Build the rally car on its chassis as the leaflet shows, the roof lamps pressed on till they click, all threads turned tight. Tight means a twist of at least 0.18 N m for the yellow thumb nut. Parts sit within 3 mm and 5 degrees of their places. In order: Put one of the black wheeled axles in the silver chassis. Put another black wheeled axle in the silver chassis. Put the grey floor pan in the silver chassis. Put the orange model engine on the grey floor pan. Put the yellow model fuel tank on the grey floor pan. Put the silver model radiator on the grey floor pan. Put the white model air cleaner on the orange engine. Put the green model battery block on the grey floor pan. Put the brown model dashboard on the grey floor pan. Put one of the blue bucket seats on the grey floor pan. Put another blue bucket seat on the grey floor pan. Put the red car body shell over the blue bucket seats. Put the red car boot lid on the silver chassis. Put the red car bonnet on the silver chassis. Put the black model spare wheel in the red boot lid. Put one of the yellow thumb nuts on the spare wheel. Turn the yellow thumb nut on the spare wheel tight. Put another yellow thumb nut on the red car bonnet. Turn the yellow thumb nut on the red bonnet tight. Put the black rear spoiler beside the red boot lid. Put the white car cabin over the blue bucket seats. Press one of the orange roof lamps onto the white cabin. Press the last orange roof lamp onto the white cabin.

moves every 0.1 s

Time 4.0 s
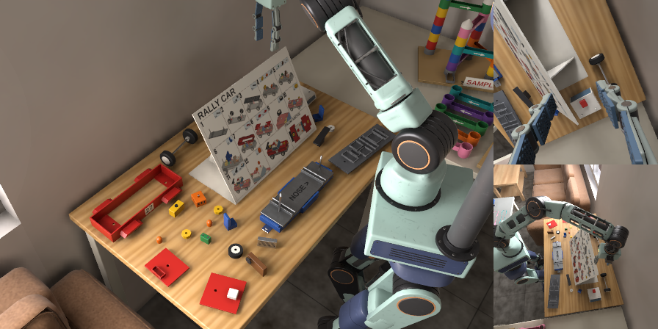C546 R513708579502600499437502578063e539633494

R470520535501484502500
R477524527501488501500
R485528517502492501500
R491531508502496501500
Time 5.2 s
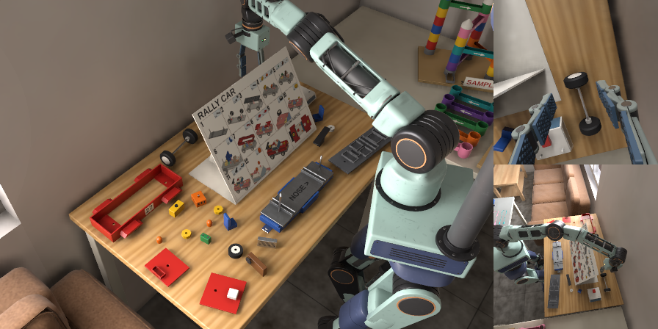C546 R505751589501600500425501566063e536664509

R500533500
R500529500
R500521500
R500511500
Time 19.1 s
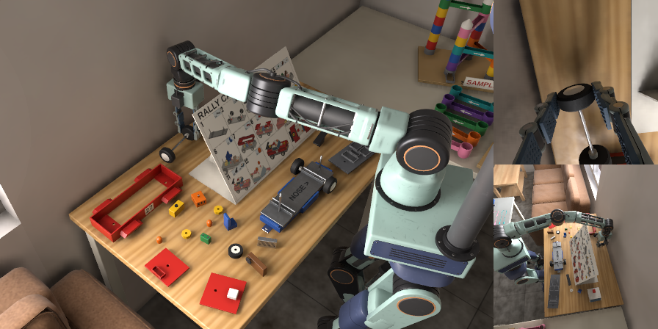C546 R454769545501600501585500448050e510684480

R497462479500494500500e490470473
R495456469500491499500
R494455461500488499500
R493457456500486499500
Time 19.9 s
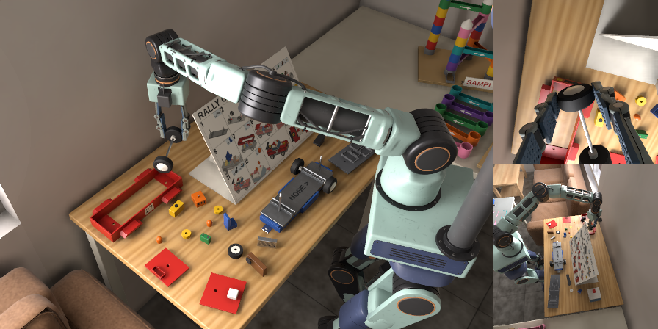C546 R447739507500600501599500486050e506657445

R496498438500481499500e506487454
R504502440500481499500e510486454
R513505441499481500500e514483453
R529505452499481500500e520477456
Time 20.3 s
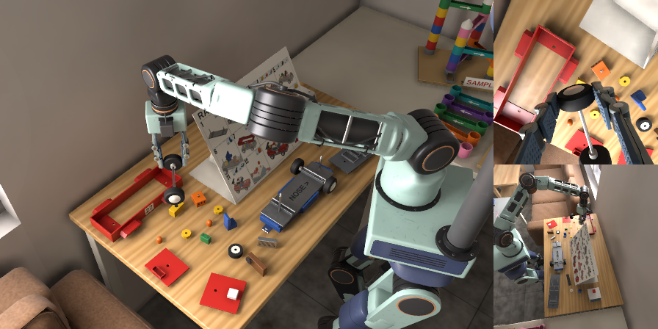C546 R450740482500600501599500515050e510650424

R543505464499481499500e524473462
R553505481499482499500e525471474
R559506495500482499500e524470485
R561506505500481499500e522471496
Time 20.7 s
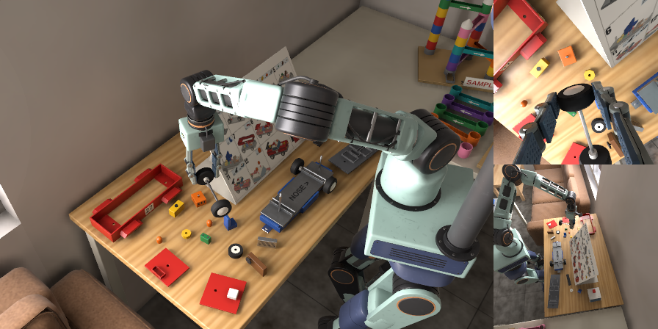C546 R474743474499600501591500542050e521637410

R561505510500481498500e519473503
R560505513500481498500e517474509
R559506514500482499500e516475514
R556511514500483499500e512480517
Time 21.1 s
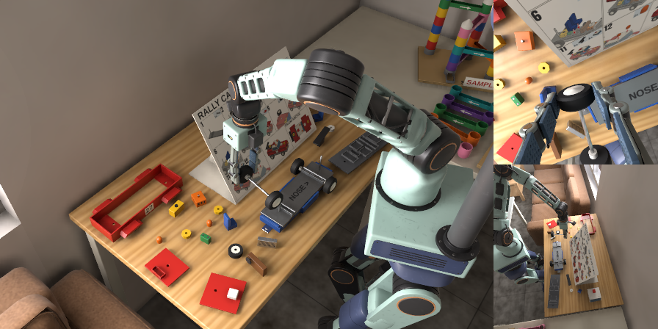C546 R500746479500600501575500566050e530624414

R550516512500485499500e506486520
R533524508500490499500
R517530505500495499500
R507534502
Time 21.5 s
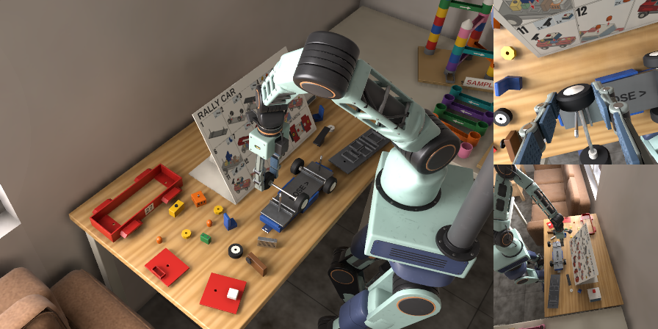C546 R513757481501600501565499576050e529622422

R501532500
R500526500e484517508
R499517501e489512505
R499508500
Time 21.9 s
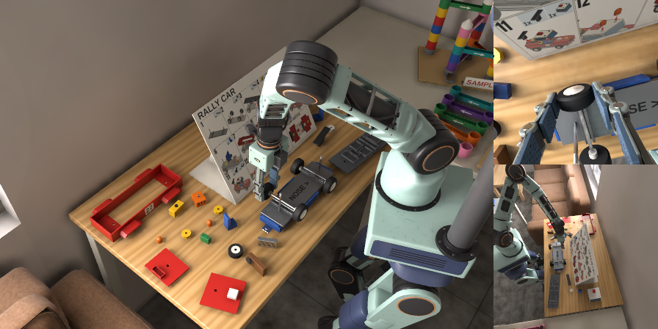C546 R513768481501600501565499576050e522629426

hold
hold
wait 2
R500504500
R500508500500499500500
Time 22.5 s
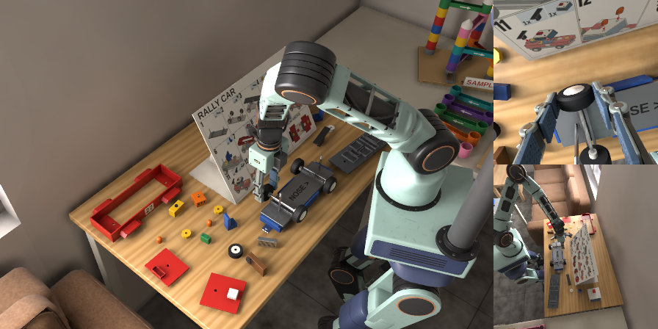C546 R513769481501600501565499576050e521630427

R500509500
R501508500
R500507500
R500507500
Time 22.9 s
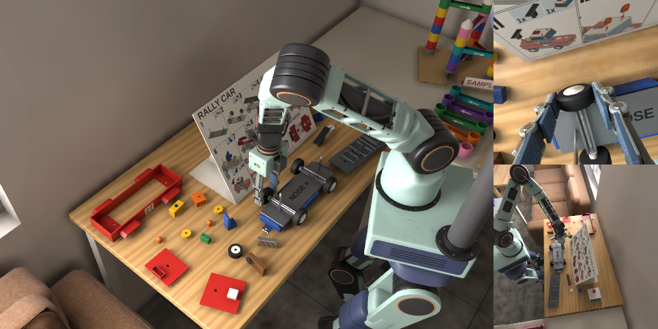C546 R513772481501600501565499576050e519632428

hold
hold
hold
hold
R500500500500500500510
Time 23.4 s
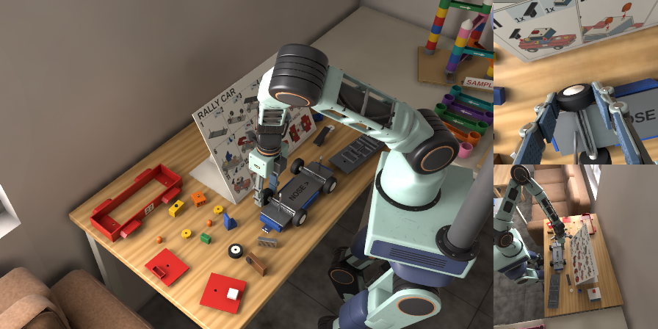C546 R513773481501600501565499576050e519632429

R500500500500500500506
hold
hold
R500499500
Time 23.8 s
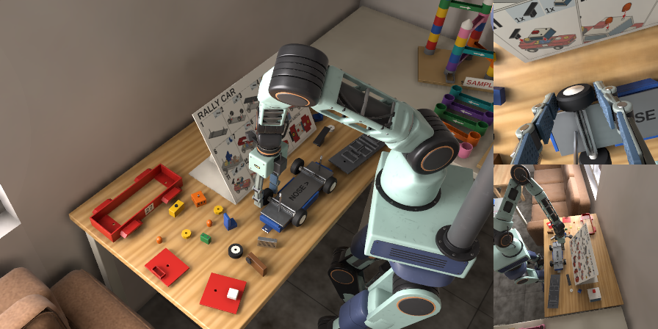C546 R513773481501600501565499576056e519632429

R500491500
R501482500500501500500
R503475502500502500500e514485491
R508471505500505500509e515484491
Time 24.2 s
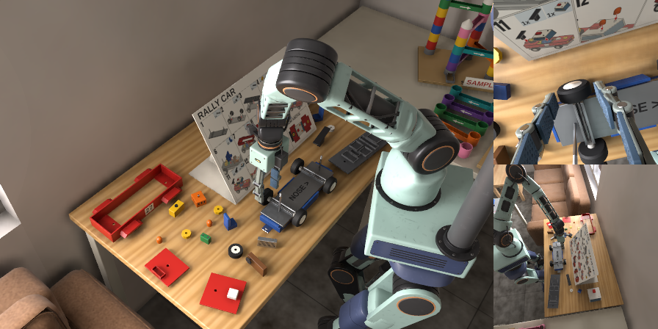C546 R514766482500600501566499575056e523628426

R520472514500512500500
R533475523500520500517
R542479530500526500500
R546482533500528499508e504493520
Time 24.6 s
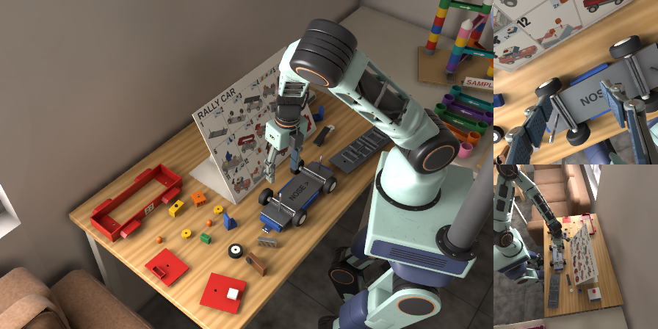C546 R527755490500600501584500554073e529620430

R547485534500529499500e499498522
R547489534500529499512e496501527
R548496534500530499500e493506535
R548503534500530499509e490511543
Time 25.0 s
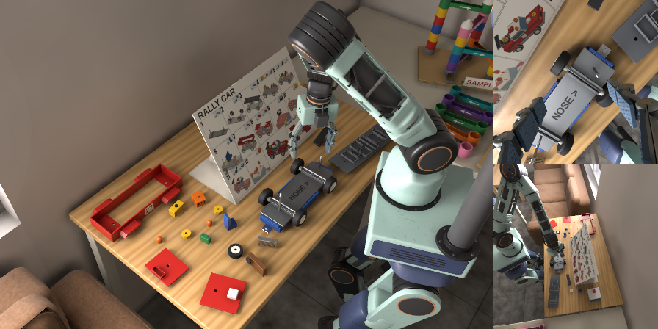C546 R548750504500600500599500513091e528620443

R549510534500530499500e490516551
R547515533501528500500e492520555
R547516533501528499500
R545516532500528499500
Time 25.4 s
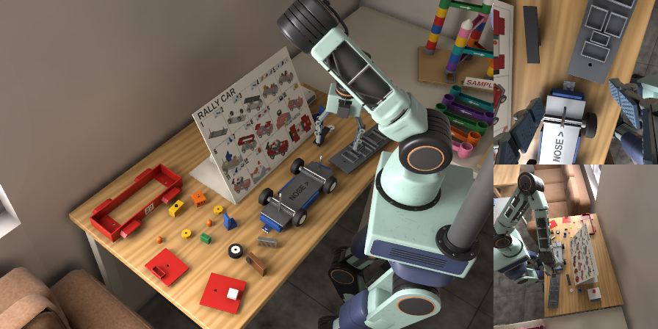C546 R569756518500600500595500469096e526628467

R546517533501528500500
R544518531501527500500
R538518526501523499500e512526544
R529517520501518499500e509524533
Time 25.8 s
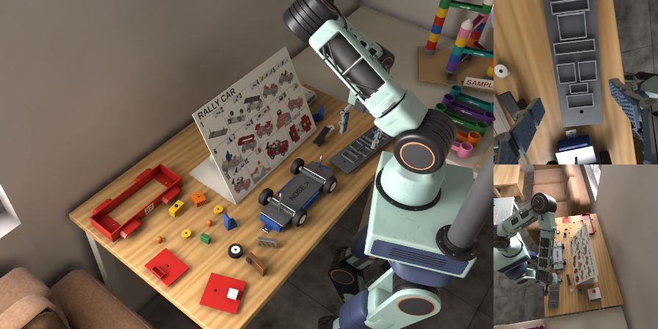C546 R588763531501600500575499434096e531639491

R519515513501512500500e507518523
R509511507501506500500
R504506503
R501502501
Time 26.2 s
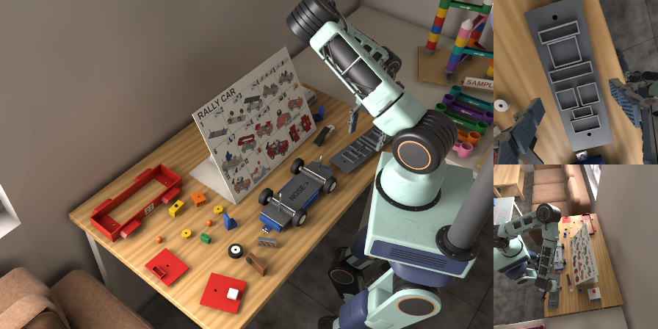C546 R594768535501600500567500426096e534645498

hold
hold
R500506500
R500513501
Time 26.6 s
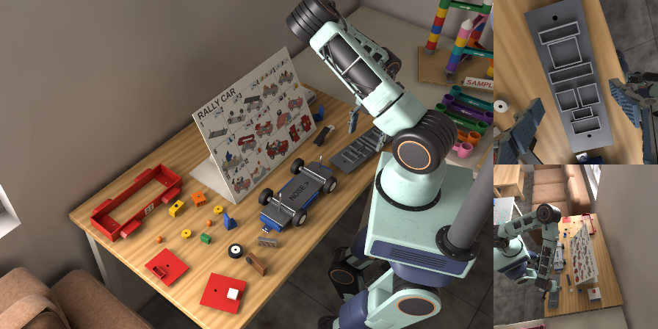C546 R594769535501600501567500426096e534646499

R500518501
R500518500
R500515499
R501509500
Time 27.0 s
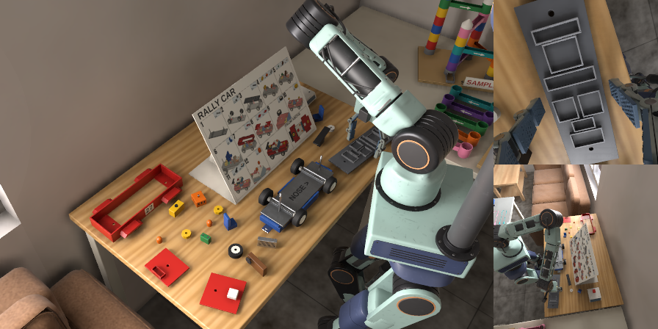C546 R594777535501600500567500426096e534651502

R500504500
hold
hold
R500500500500500500477
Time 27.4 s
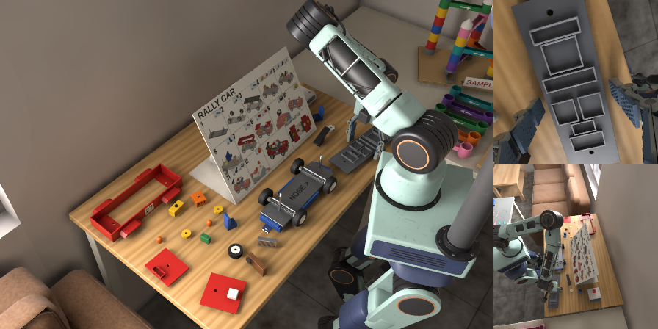C546 R594778535501600500567500426096e534651503

hold
hold
hold
hold
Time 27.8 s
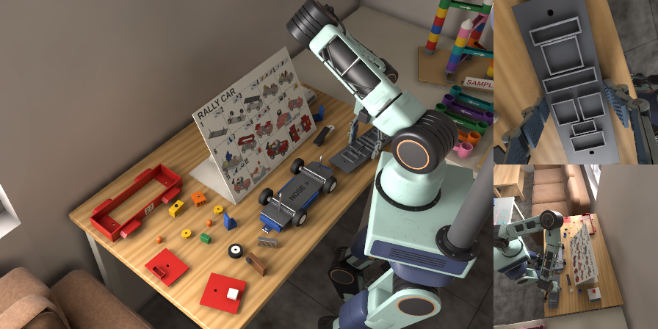C546 R594778535501600501567500426079e534651503

hold
hold
R500500500500500500490
hold
hold
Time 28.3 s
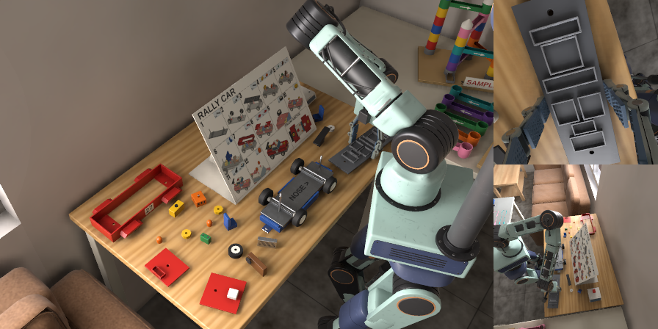C546 R594778535501600501567500426079e534651503

hold
hold
R499491500
R498480499
R492468493e493478478
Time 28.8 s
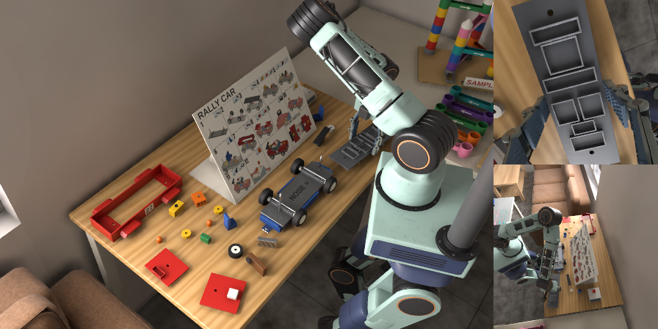C546 R593772534501600501567500426079e534648500

R486460487499499500500e489472467
R479453482500498500500e488466456
R475453477500498500500e488465447
R468465471499498500500e488472442
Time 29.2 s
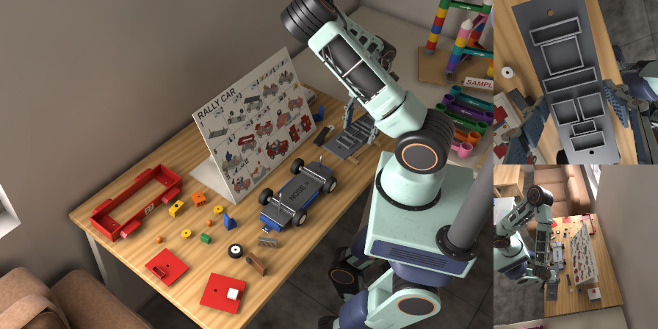C546 R583753526501600501569501427079e529634482

R461476465499497500500e488479438
R457487462499497500500e488485437
R455493460499497500500e492490436
R456496460499497500500e496494436
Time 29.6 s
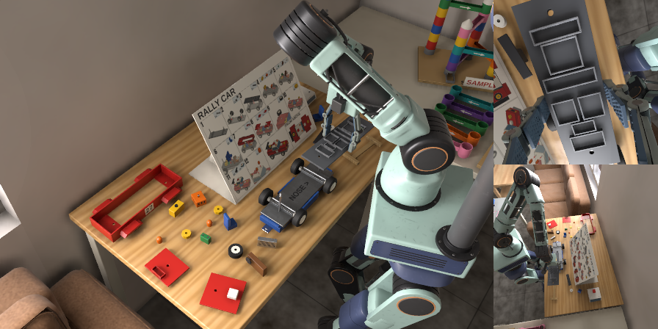C546 R564747509501600501572500430079e523626453

R455496459500497501500e501495435
R455497459500497501500e506497438
R456499460499496501500e509500442
R463504466
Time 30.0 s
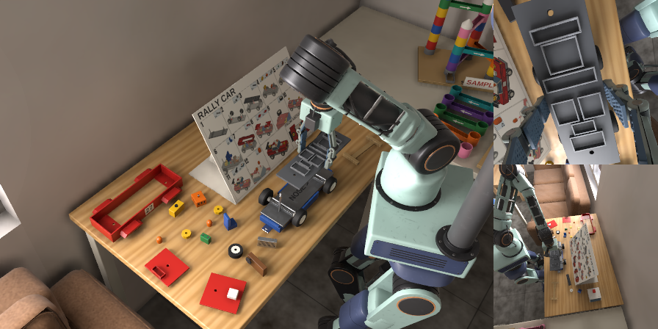C546 R545747492501600501575500434079e525626425

R470508474499498501500
R480510483
R490510491
R496507498
